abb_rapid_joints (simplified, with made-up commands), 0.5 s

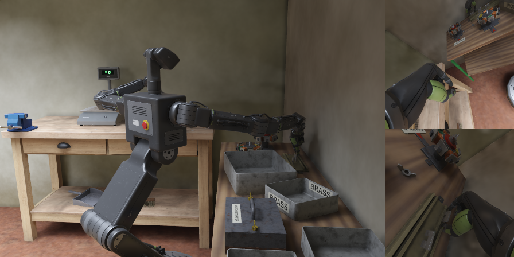R joints 75 34 -67 34 93 -54 -57, 698 -354 40, 17 -16 -97, 72 69 1, 25, tips 15 18 124, 15 75 126, 7 43 75, -10 40 66, -22 39 60. L joints 106 96 -80 133 101 -73 10, 335 310 221, 1 -1 -100, -87 50 -1, 0, tips 15 -36 124, 16 -58 125, 6 -43 75, -10 -40 66, -21 -39 59. Torso joints 372. Base. Camera -909 -1302 562, 65 73 -21, 74 -67 -2
T_ROB_R: MoveAbsJ [75.4,33.6,-66.9,34.3,92.8,-54.3,-57.3], v10, fine, tool0;
T_ROB_R: g_MoveTo 25.5;
T_ROB_R: Set_thumb [14.7,18.5,124.0];
T_ROB_R: Set_index [14.6,74.6,125.6];
T_ROB_R: Set_middle [6.7,43.3,74.5];
T_ROB_R: Set_ring [-9.7,40.2,66.0];
T_ROB_R: Set_little [-21.5,38.7,59.6];
T_ROB_L: MoveAbsJ [106.5,95.6,-80.1,132.8,100.9,-73.2,10.2], v10, fine, tool0;
T_ROB_L: g_MoveTo 0.0;
T_ROB_L: Set_thumb [15.1,-35.9,124.4];
T_ROB_L: Set_index [15.8,-57.6,125.3];
T_ROB_L: Set_middle [6.2,-43.4,74.7];
T_ROB_L: Set_ring [-9.8,-40.4,65.8];
T_ROB_L: Set_little [-21.0,-38.9,59.4];
Set_torso [372.2];
Set_base [0.0,0.0,0.0];

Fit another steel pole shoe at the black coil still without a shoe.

T_ROB_R: MoveAbsJ [75.4,33.7,-66.9,34.5,92.7,-54.3,-57.2], v10, fine, tool0;
T_ROB_R: g_MoveTo 1.7;
T_ROB_R: Set_thumb [14.8,28.3,124.8];
T_ROB_R: Set_index [14.7,62.9,125.7];
T_ROB_R: Set_ring [-9.7,40.2,66.1];
T_ROB_R: Set_little [-21.3,38.7,59.7];
T_ROB_L: Set_thumb [14.9,-35.9,124.4];
T_ROB_L: Set_index [15.5,-58.5,126.0];
T_ROB_L: Set_middle [5.7,-43.9,74.4];
T_ROB_L: Set_ring [-9.9,-40.1,66.4];
T_ROB_L: Set_little [-21.2,-39.1,59.1];
